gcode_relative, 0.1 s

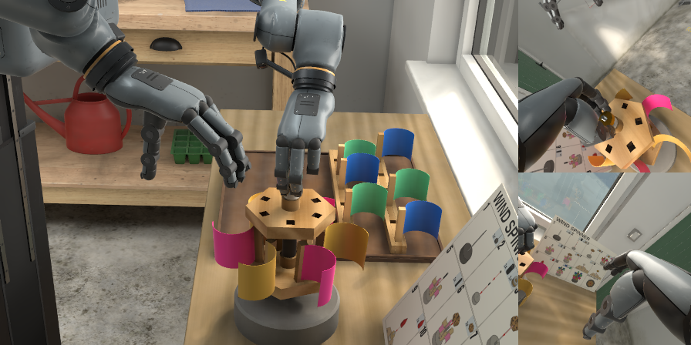R 466 -295 379, 22 1 -98, 97 6 22, 96, tips 17 -13 122, 29 106 123, 6 107 125, -18 107 121. L 513 -56 251, 1 -3 -100, -16 99 -3, 21, tips 17 -26 123, 25 -64 125, 6 -63 125, -14 -42 57. Base. Camera 829 -1046 812, -31 83 -47, 93 36 2

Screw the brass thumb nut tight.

T1 G91 G1 X0.6 Y0.5 Z-0.5
T2 G91 G1 X0.0 Y0.0 Z0.0 A-0.1 B0.0 C-11.1 S6.2
